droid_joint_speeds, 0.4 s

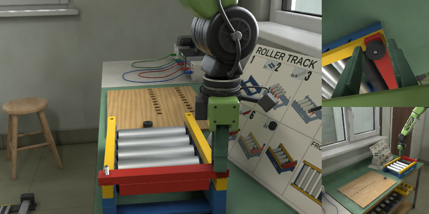R joints 15 46 108 0 26 16, 807 -207 110, 0 0 -100, -51 -86 0, 39. Torso joints 699. Base. Camera 427 -699 434, 44 84 -32, 88 -47 -2

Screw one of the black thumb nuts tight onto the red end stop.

[0.00, 0.00, 0.00, 0.01, -0.01, -1.55, 0.62, 0.000, 0.000, 0.000, 0.000]
